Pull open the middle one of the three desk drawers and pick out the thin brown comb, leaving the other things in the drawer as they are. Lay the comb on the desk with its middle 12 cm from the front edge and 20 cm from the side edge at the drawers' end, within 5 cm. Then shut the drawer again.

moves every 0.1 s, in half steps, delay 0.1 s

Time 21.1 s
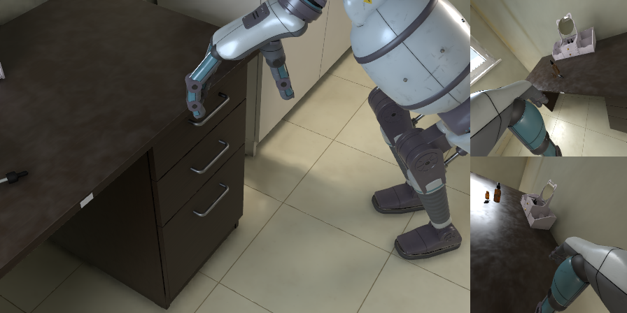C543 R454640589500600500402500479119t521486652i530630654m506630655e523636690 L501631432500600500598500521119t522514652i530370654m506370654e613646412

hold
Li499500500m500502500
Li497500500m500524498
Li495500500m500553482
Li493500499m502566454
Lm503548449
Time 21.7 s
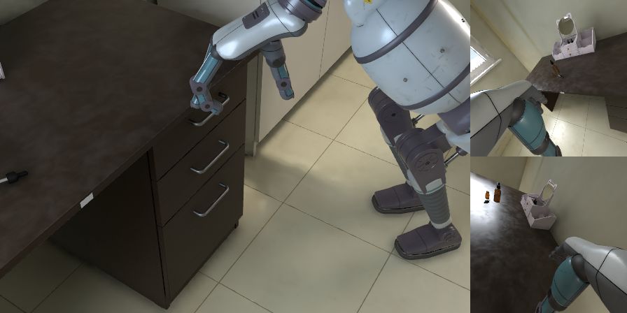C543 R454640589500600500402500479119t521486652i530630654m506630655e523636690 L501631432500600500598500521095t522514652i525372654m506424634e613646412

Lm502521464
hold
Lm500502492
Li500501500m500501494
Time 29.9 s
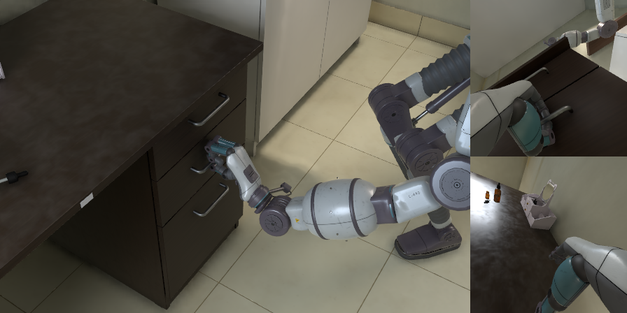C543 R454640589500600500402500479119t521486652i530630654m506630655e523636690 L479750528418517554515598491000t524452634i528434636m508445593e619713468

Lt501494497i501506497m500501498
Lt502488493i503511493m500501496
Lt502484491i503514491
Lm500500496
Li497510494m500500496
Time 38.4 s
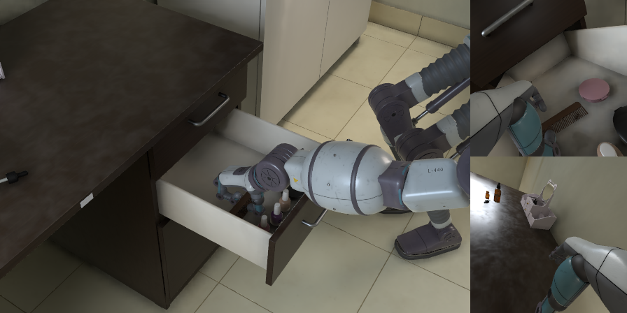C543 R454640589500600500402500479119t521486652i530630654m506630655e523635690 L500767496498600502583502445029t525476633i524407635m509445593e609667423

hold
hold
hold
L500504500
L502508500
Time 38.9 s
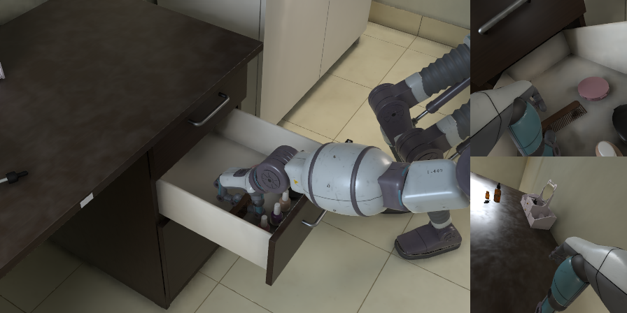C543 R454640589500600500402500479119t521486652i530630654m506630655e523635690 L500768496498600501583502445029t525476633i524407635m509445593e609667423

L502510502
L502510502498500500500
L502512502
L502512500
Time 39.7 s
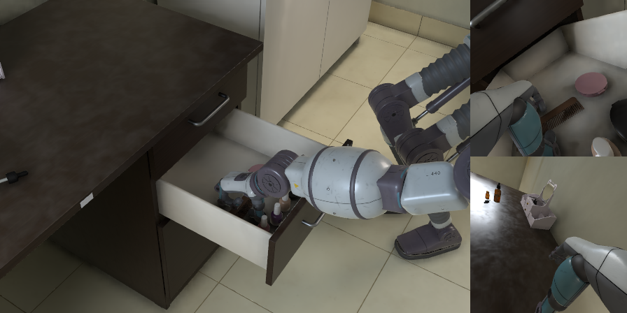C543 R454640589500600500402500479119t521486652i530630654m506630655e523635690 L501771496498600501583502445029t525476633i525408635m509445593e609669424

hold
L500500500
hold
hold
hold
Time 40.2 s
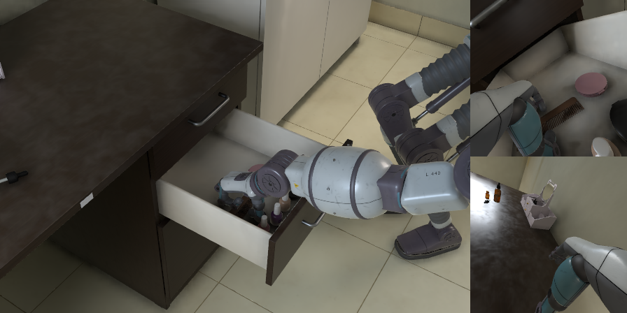C543 R454640589500600500402500479119t521486652i530630654m506630655e523635690 L501771496498600501583502445029t525476633i524407635m509445593e609669424

L500502500
L500504500t500499500i500502500
Lt500495500i501505500
hold
Lt500495500i501505500
Li500505500
Li500505500
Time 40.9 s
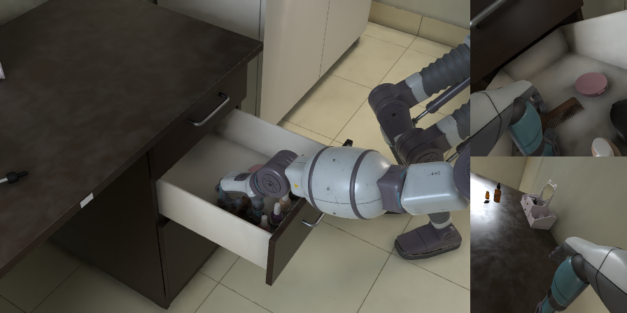C543 R454640589500600500402500479119t521486652i530630654m506630655e523635690 L501771496498600501583502445022t525471633i525413635m509445593e609669424

Lt499498500i500505500
Lt500502500i500500501
Lt500499499i500501499m500500498
Lt500498499i500502499m500501496
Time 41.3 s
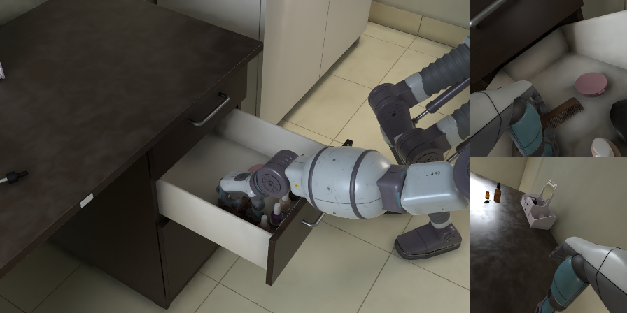C543 R454640589500600500402500479119t521486652i530630654m506630655e523635690 L501771496498600501583502445020t524471633i525416635m509445593e609669424

hold
L500494500t500497499i500504499m500500496
L500488500t500497499i501505499m500500496
L498478500t500496499i501506499m500500496
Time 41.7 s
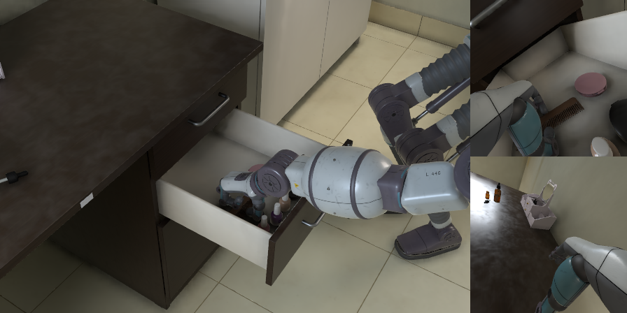C543 R454640589500600500402500479119t521486652i530630654m506630655e523635690 L501770496498600501583502445019t524470633i525415635m509446587e609669424

L500472500m500500496
L500466498
L500464500m500500496
L498466500
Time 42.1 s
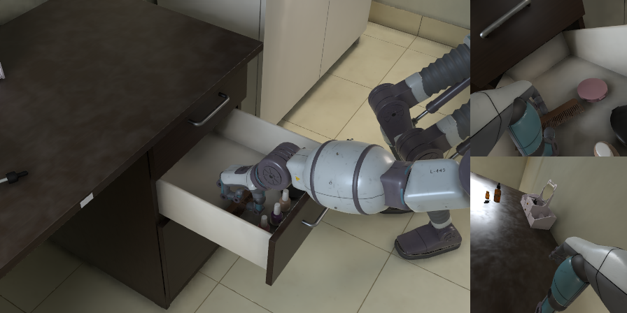C543 R454640589500600500402500479119t521486652i530630654m506630655e523635690 L501764496498600500583502445019t524470634i526416636m509446583e610666422

L500474500m500500497
L500484500m500499498
hold
hold
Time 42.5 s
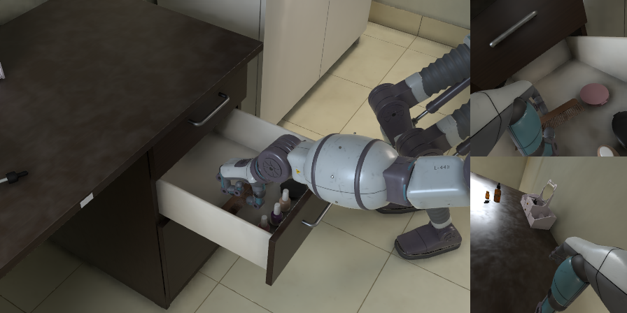C543 R454640589500600500402500479119t521486652i530630654m506630655e523635690 L501760496498600500583502445019t524470634i526416636m509445580e611665421

hold
L502482502
L502462502
L502442502
L502430504e503466482
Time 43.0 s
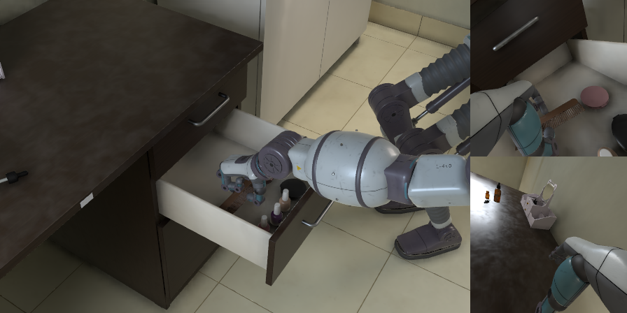C543 R454640589500600500402500479119t521486652i530630654m506630655e523635690 L501755496498600500583502445019t524470634i526416636m509445580e612662419

L502416506
L503406508502500498500
L504396506
L505392508
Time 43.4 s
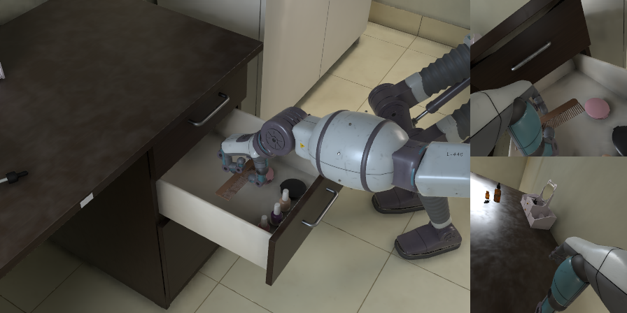C543 R454640589500600500402500479119t521486652i530630654m506630655e523635690 L502736498498600501583502445019t524470634i526416636m509445580e613654415

L504390506e503456482
L505392508e499454484
L502392506e497456486
L503392508e495462488
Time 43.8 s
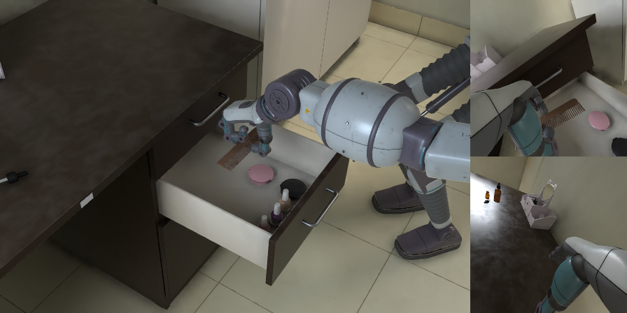C543 R454640589500600500402500479119t521486652i530630654m506630655e523635690 L503713499498600501583502445019t524470634i526416636m509445580e613645412

L503392508e495464488
L501392510502498500500e489464493
L489396519e474470500
L476402530
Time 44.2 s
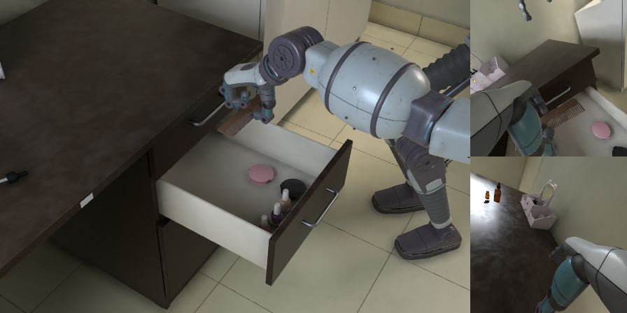C543 R454640589500600500402500479119t521486652i530630654m506630655e523635690 L504690501498600502584503446019t524470634i526416636m509445580e611637410

L455420547
L438442559
L425466568
L421482570e396510554
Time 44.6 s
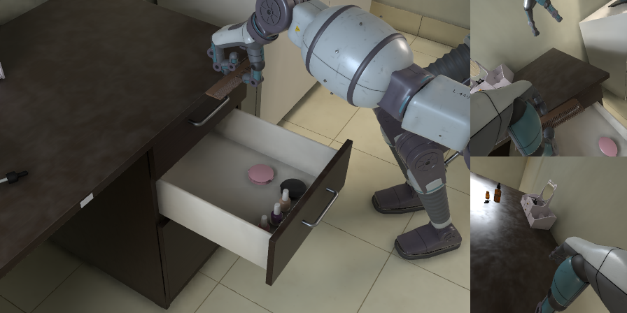C543 R454640589500600500402500479119t521486652i530630654m506630655e523635689 L493675512498600502584503446019t524470634i526416636m509445580e593638417

L419492572e400508557
L419496572e406506561
L419502572
L423508568
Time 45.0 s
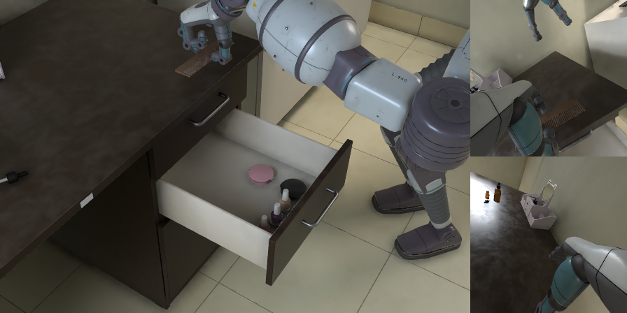C543 R454640589500600500402500479119t521486652i530630654m506630655e523635690 L476673527499600502584502445019t524470634i526416636m509445580e572640430

L436526557
L451542544
L470552526
L485552511
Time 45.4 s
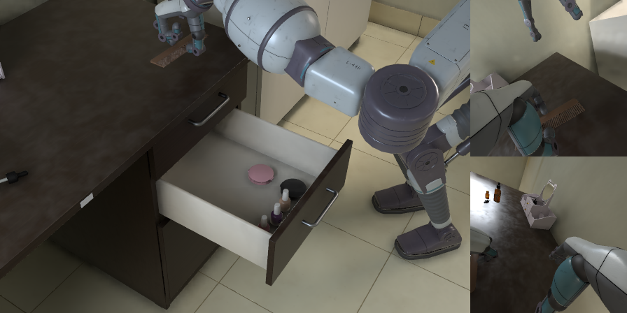C543 R454640589500600500402500479119t521486652i530630654m506630655e523635690 L464679538499600502584502445019t524470634i526416636m509445580e562644440

L494544502
L498530500
L500516500
hold
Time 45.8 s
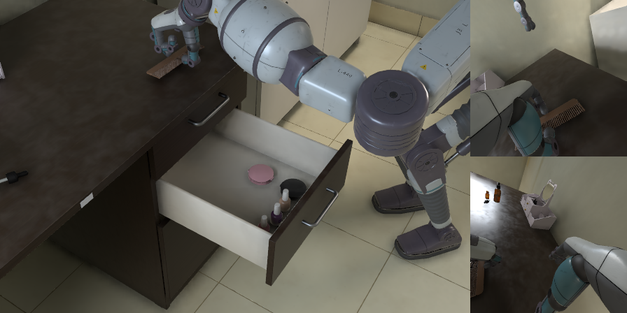C543 R454640589500600500402500479119t521486652i530630654m506630655e523635690 L462687539498600502584502446019t524470634i526416636m509445580e563648441

hold
hold
L500502500
L500506500
L500510500
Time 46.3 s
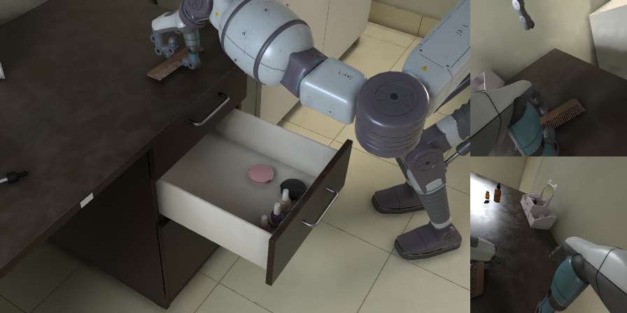C543 R454640589500600500402500479119t521486652i530630654m506630655e523635690 L462687539498600502584503446019t524470634i526416636m509445580e563648441

L500512500e500498500
L500512500
L500512500
L500500500
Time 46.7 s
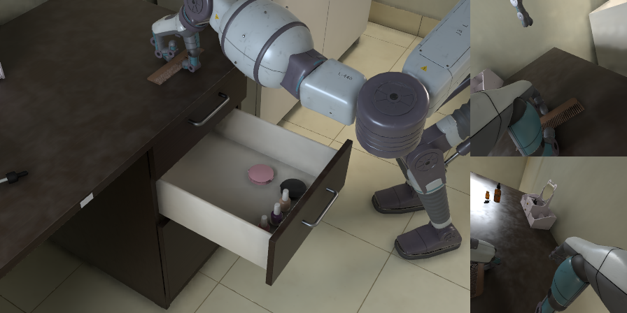C543 R454640589500600500402500479119t521486652i530630654m506630655e523635690 L462689539498600502584503446019t524470634i526416636m509445580e564648441

hold
hold
hold
hold
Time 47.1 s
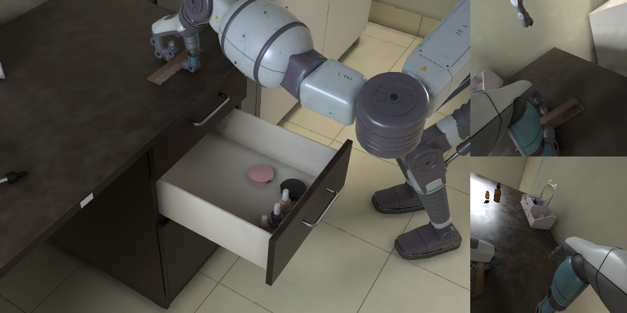C543 R454640589500600500402500479119t521486652i530630654m506630655e523635690 L462689539498600502584503446019t524470634i526416636m509445580e564648441

hold
L500500500t500497499i500504499m500500499
Lt500499500i500501500m500500499
Lt500501500i500499500m500500501
Lm500500501
Lt500502500i500498500
Lt500503500i500496500m500501503
Lt500504500i499495500m500501507
Lm500500507
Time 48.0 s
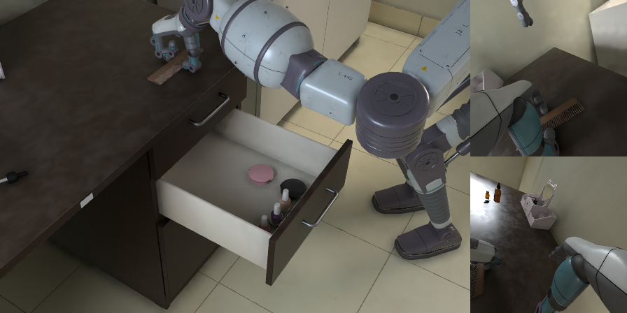C543 R454640589500600500402500479119t521486652i530630654m506630655e523635690 L462689539498600502584503446023t524472634i525413636m509445581e564648441

Lm500500508
Lm500500506
Lm500500505
hold
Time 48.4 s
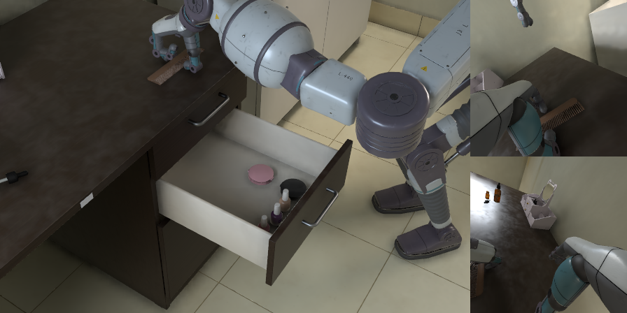C543 R454640589500600500402500479119t521486652i530630654m506630655e523635690 L462689539498600502584503446026t524475634i525410636m509446591e564648441

Li500500499
hold
hold
L500484500
L504468498
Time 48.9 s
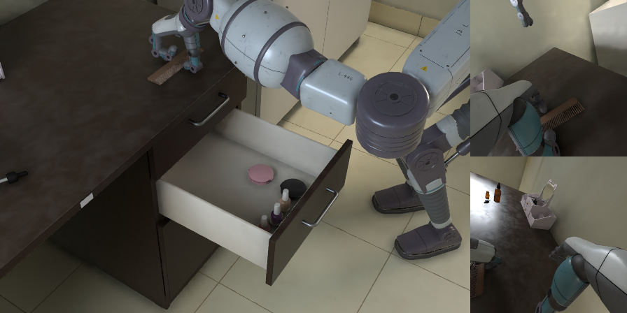C543 R454640589500600500402500479119t521486652i530630654m506630655e523635690 L462688539498600502584503446027t524475634i525410635m509446593e563648441

L510450493
L521446486t500498499i500501500
L544454471505500508500
L569472455509500513500t500495499i500504499m500500497
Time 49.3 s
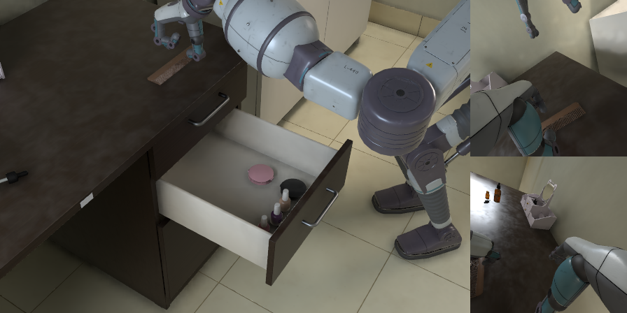C543 R454640589500600500402500479119t521486652i530630654m506630655e523635689 L467678536496600503584505446025t524473633i525410635m509446593e567644436

L586488442513500519500t500499500i500501500m499500500e614504415
R502498498 L594498437514500521500t500497500i500503500m500500499
L598510437516500521500t500501501i500499501m500500502
L596520439515500519500t500501500
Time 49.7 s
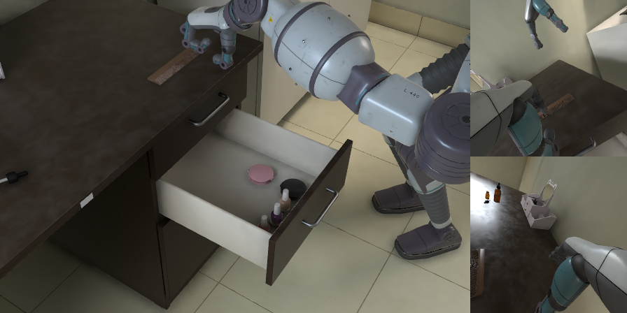C543 R454640589500600500402500479119t521486652i530630654m506630655e523635690 L485676524480597512582523447021t524471633i525413635m509446592e593645419

L594530439515502519500
L592538439516502521500
L588546441516500521500
L580550446513500519500
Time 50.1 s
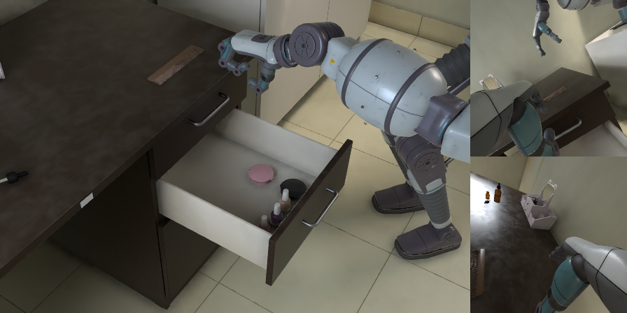C543 R454640588500600500402500479119t521486652i530630654m506630655e523635690 L504683512466591522577541450023t524472633i525412635m509446593e626642408

L563544457511500515500e597462481
L544534471509500511500e563470489
L532530478507500508500
L531528480505500508500
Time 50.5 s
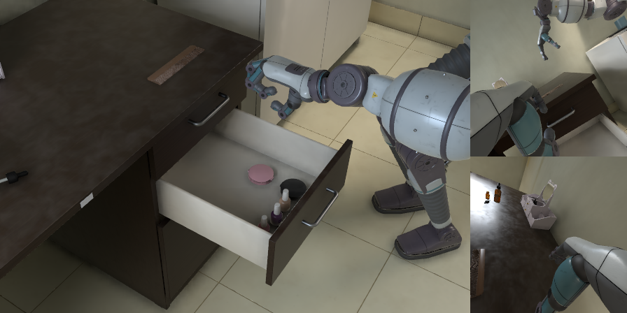C543 R454640588500600500402500479119t521486652i530630654m506630655e523635689 L514690505457586528572551453023t524472633i525412635m509446593e642637405

L531528480505500508500
L529524482505500508500
L525522484504500506500
L521520486504500506500
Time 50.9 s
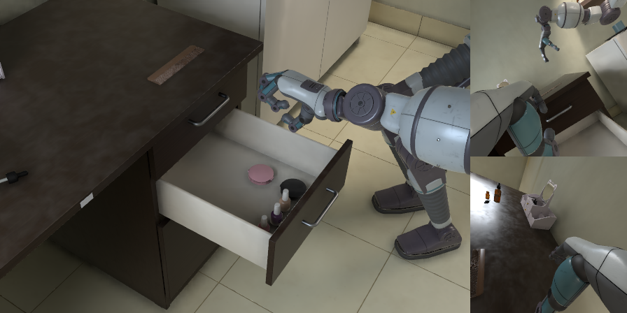C543 R454640589500600500402500479119t521486652i530630654m506630655e523635690 L520695501453583531569556455023t524472633i525412635m509446593e651638406

L519520487504500506500
R500500500 L521520486504500506500
L521518486504500506500
L521518486504500506500
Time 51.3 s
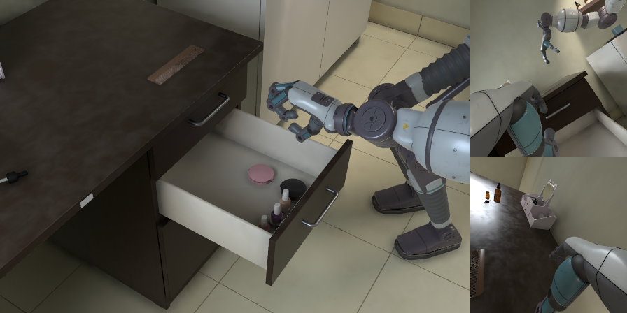C543 R454640589500600500402500479119t521486652i530630654m506630655e523635690 L524699498449579534566561457023t524472633i525412635m509446593e660642408

L523520484504500506500
L527524482505500508500
L529526480505498508500
L531528480505498510500
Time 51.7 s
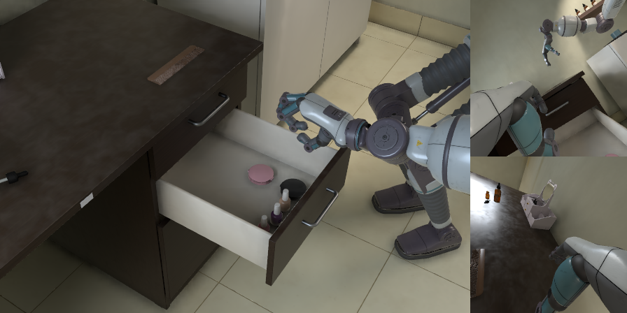C543 R454640589500600500402500479119t521486652i530630654m506630655e523635690 L529704495445576536563566459023t524472633i525412635m509446593e670647412

L529528480505500510500e554534528
L536534475507500510500e561538536
L551546464509500513500e578544546
L567560455511500519500e586550558
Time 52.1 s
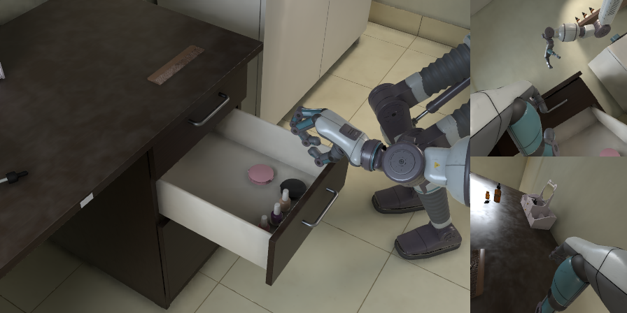C543 R454640589500600500402500479119t521486652i530630654m506630655e523635690 L538711489439569540558572462023t524472633i525412635m509446593e684655419

L573568453514500521500
L571572453516500521500
L563582457514500521500
L552594466514498521500
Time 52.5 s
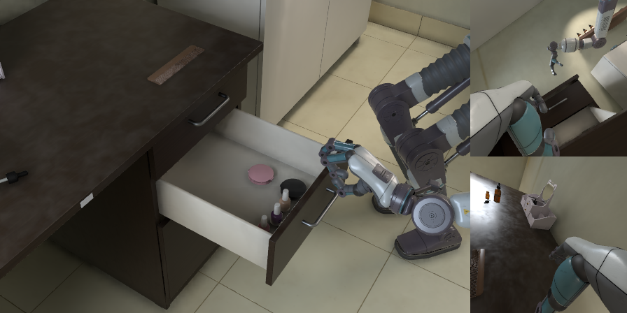C543 R454640589500600500402500479119t521486652i530630654m506630655e523635690 L552725479430554546545584470023t524472633i525412635m509446593e698666433

L531606480516500521500
L510608493514500521500
L488602507511500519500
L473584518509500513500
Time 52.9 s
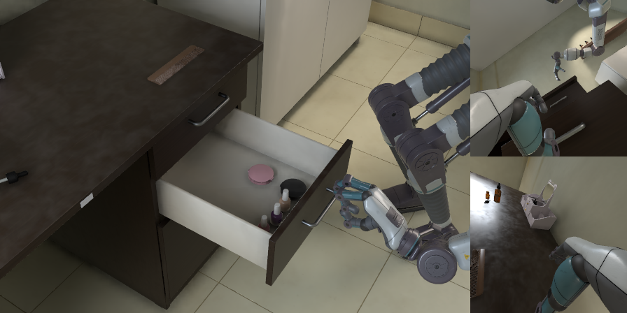C543 R454640588500600500402500479119t521486652i530630654m506630655e523635689 L556746477422538550531593479023t524472633i525412635m509446593e694686447

L456548527
L450520532500500500500
L456504527
L464500525
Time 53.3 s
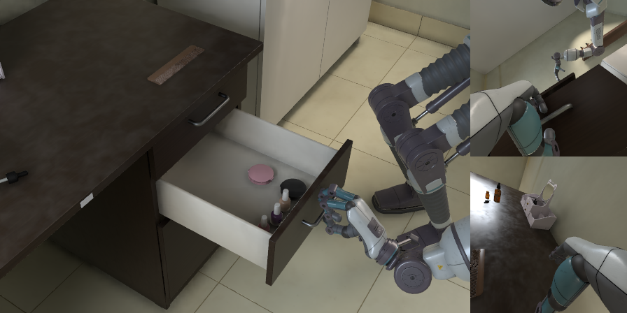C543 R454640589500600500402500479119t521486652i530630654m506630655e523635690 L547753482421534551528594481023t524472633i525412635m509446592e686696452

L460500525
L450500532
L439500541
L427500547i499498501
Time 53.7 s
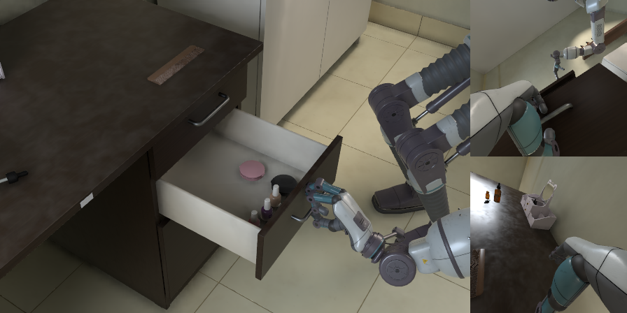C543 R454640589500600500402500479119t521486652i530630654m506630655e523635690 L539753488421533551528594481022t524472633i525413634m509446593e680700454

L414502556i499497501
L404502561
L399500566
L397500568i499497502
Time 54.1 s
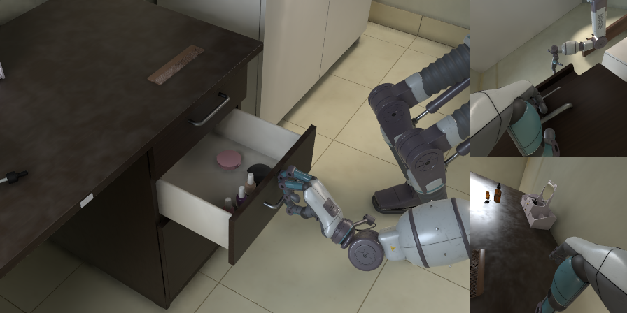C543 R454640589500600500402500479119t521486652i530630654m506630655e523635689 L521753499421533551528594482023t524472633i525413634m509445593e667708460

L397500568
L397500568i499496502m499501501
L399500566
L404500563
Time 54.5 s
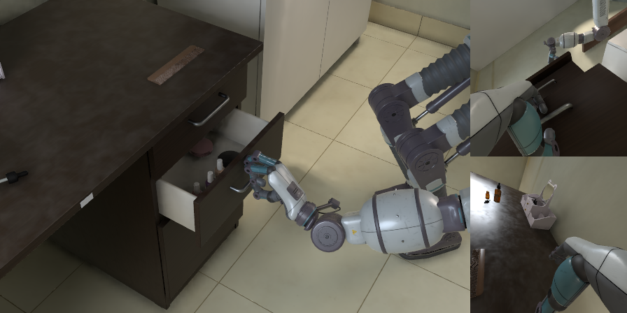C543 R454640589500600500402500479119t521486652i530630654m506630655e523635690 L501753512421533551528594482022t524472633i525413635m508446593e650715467

L414500556
L425500550i499495502
L439500541m501500501
L452500532
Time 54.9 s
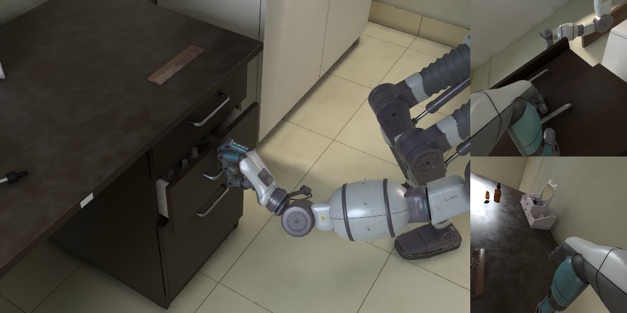C543 R454640589500600500402500479119t521486652i530630654m506630655e523635690 L486753522421534551528594482023t524472633i525413635m508446593e637718473

L464500525i499495502
L473500518
L477500516
L479500516i499494501
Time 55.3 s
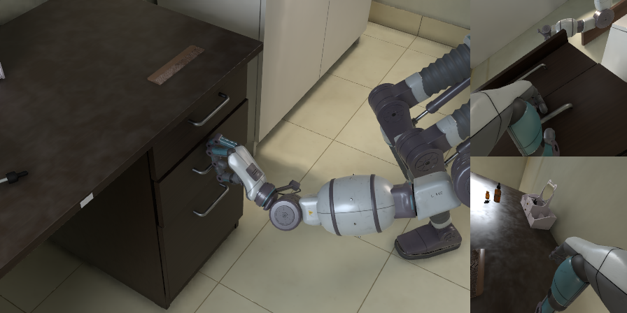C543 R454640589500600500402500479119t521486652i530630654m506630655e523635690 L481753525421534551528594481023t524472633i525412635m509446593e632719476

L479500516
L479502516i499494502
Lm500500501
L481502513i499492503
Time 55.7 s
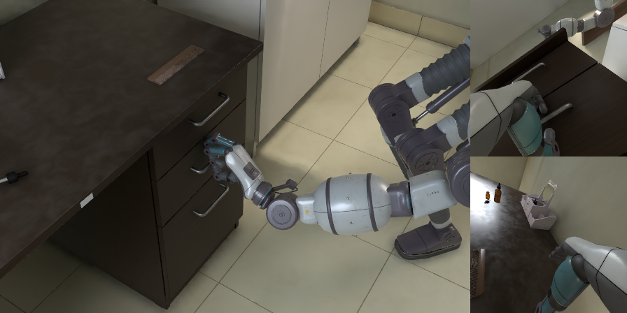C543 R454640588500600500402500479119t521486652i530630654m506630655e523635689 L480752526420532551527595482022t524472633i525413634m509446592e631719477

hold
Li498491504
L485502511m499500502
L496502504
L510502495t500503500i498488504
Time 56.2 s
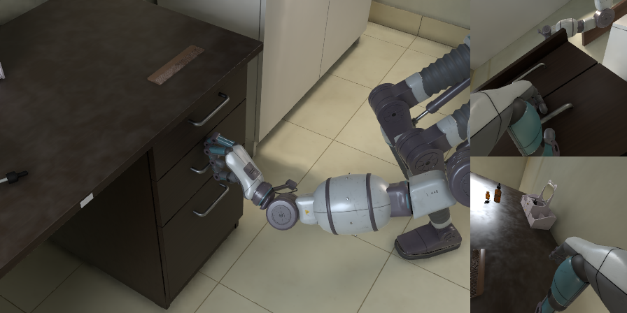C543 R454640588500600500402500479119t521486652i530630654m506630655e523635690 L480752526420532551527595482022t524472633i525413634m508446592e631719477

L531500480t499506504i497484506m500501501
L553498464t497509509i496482509
L573500453t496510514i498493511m501500499
L579502450t498509514i499500511
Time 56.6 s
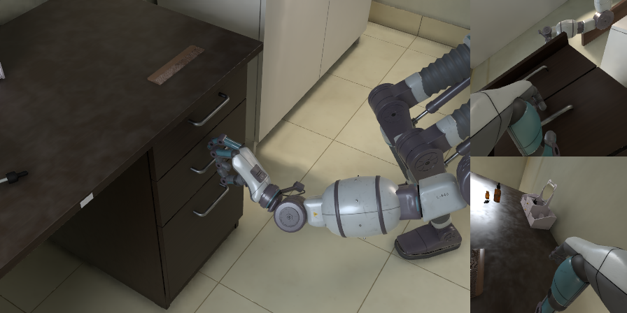C543 R454640589500600500402500479119t521486652i530630654m506630655e523635690 L488753521421535551529594481040t522480640i521393644m508446594e641717471

L571500453t500506510
L559500462i501504503
L544500471t500505502
R500500500 L529500480t500501500i500501500
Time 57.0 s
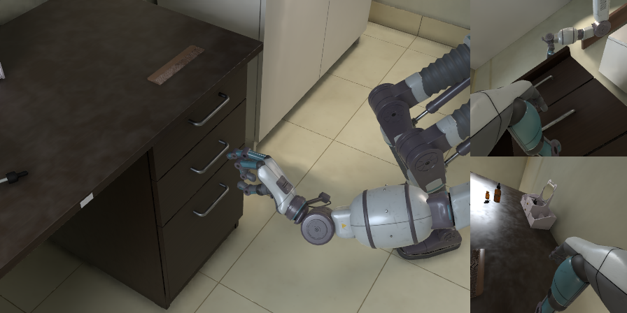C543 R454640589500600500402500479119t521486652i530630654m506630655e523635690 L502753512421535551529594481046t522487652i521396653m509446593e653714465

L511500491t500499499
L504502498
Lt500499500
Lt499500500
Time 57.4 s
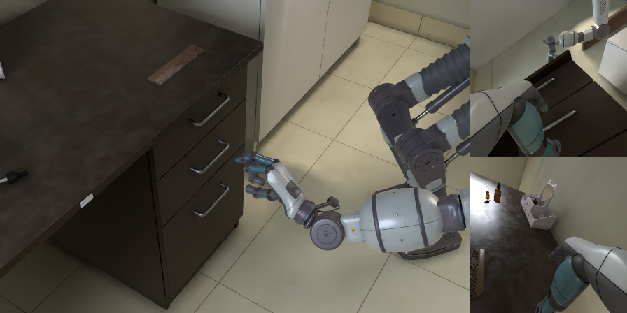C543 R454640589500600500402500479119t521486652i530630654m506630655e523635690 L505753510421535551529594481045t521487652i521397653m509446593e654713464

hold
hold
hold
hold
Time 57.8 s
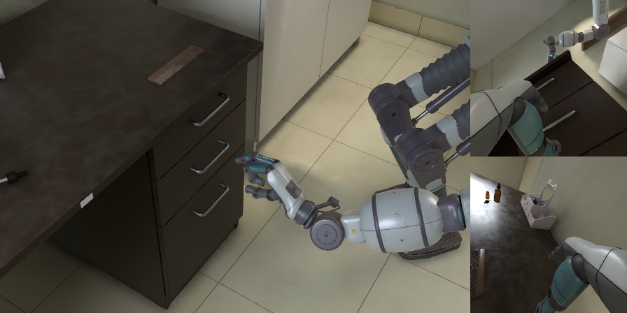C543 R454640589500600500402500479119t521486652i530630654m506630655e523635690 L505753510421535551529594481046t521487652i521397653m509446593e654713464

hold
hold
hold
hold
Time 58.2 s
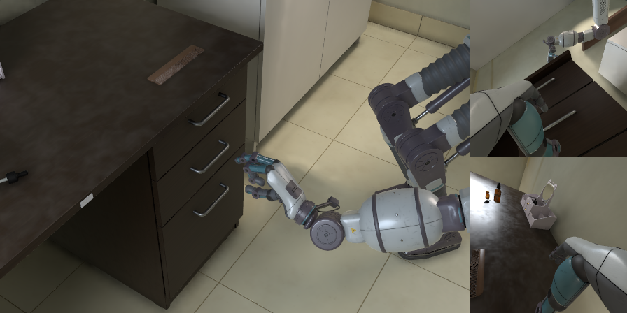C543 R454640589500600500402500479119t521486652i530630654m506630655e523635690 L505753510421535551529594481046t520487652i521397653m509446593e654713464

done
